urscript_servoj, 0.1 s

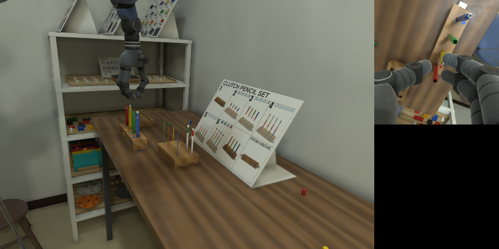R joints 120 14 -114 113 -65 18 -3, 655 54 196, 3 -1 -100, -99 -17 -3, 15, tips 0 -19 176, 15 18 178, -15 18 178. Torso joints 628. Base. Camera 178 -846 412, 62 72 -32, 77 -64 5
servoj([2.0859, 0.2448, -1.9909, 1.9678, -1.1302, 0.3216, -0.0443])
rq_move(229)
set_thumb([0.000, -0.019, 0.176])
set_index([0.015, 0.018, 0.178])
set_middle([-0.015, 0.018, 0.178])
set_torso([0.628])
set_base([0.000, 0.000, 0.0000])

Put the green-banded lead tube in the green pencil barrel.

servoj([2.0962, 0.3140, -2.0285, 1.9857, -1.1245, 0.3211, -0.1037])
rq_move(228)
set_thumb([0.000, -0.020, 0.176])
set_index([0.015, 0.019, 0.178])
set_middle([-0.015, 0.019, 0.178])
set_torso([0.629])
set_base([0.000, 0.000, 0.0003])
